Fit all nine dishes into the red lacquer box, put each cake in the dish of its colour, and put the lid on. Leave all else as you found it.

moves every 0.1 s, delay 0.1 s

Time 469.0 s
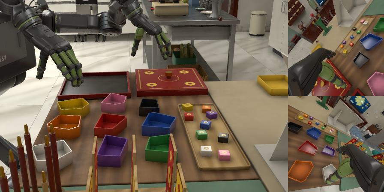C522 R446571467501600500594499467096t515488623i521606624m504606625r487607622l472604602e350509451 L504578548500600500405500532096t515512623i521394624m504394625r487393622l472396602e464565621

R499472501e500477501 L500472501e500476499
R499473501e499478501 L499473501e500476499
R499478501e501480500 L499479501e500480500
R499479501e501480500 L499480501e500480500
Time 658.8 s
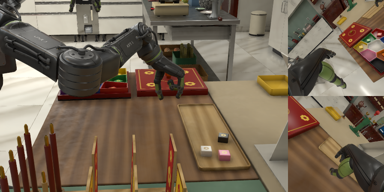C522 R525604506499600500599501513025t515519624i515574625m506543574r490540566l479539559e464560436 L433557648500600501400500503096t515512623i521394624m504394625r487393622l472396602e347551653

R544499456500521500500
R542500456499522500500
R542501455499522499500
R540505455499522499500
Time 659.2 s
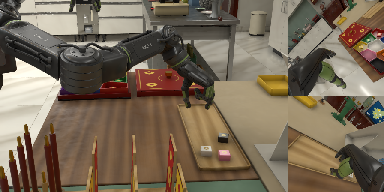C522 R545605487499600500598501480025t515519624i515574625m506543574r490540566l479539559e466560438 L433557648500600501400500503096t515512623i521394624m504394625r487393622l472396602e347551653

R536509459500521499500
R526514469500516499500
R516517481499510499500
R507511491
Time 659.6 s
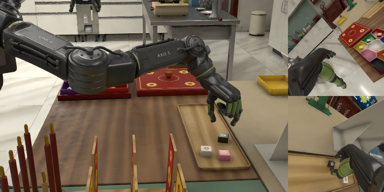C522 R557611473499600500590501457025t515519624i515574625m506543574r490540566l479539559e469563443 L433557648500600501400500503096t515512623i521394624m504394625r487393622l472396602e347551653

hold
R498499501500500499500
hold
hold
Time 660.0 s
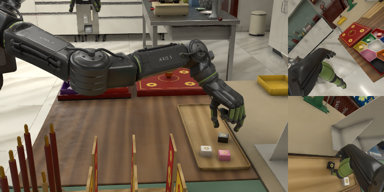C522 R557612472500600500590500456025t515519624i515574625m506543574r490540566l479539559e469563444 L433557648500600501400500503096t515512623i521394624m504394625r487393622l472396602e347550653

R500498500
hold
R498498500500497500500
R496497499500491500500
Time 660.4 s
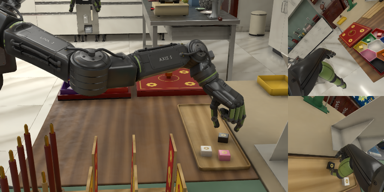C522 R557612472500600500591500458025t515519624i515574625m506543574r490540566l479539559e468563443 L433557648500600501400500503096t515512623i521394624m504394625r487393622l472396602e347550653

R495500498500487500500
R495506498501487500500e493495487
R496512499501490500500
R498514499
